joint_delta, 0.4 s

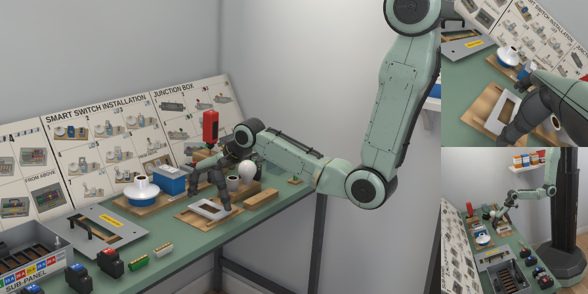R joints 26 1 104 -4 -68 6, 543 -218 853, 0 -1 -100, 85 -52 0, 115, tips 19 -12 148, 31 126 149, 9 126 150, -13 48 79. Torso joints 721. Base. Camera 292 1089 1518, 16 -92 -35, -98 -17 2

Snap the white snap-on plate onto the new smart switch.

R500498484498518505500t500500500i500499501m500500500r500500500 B500500500
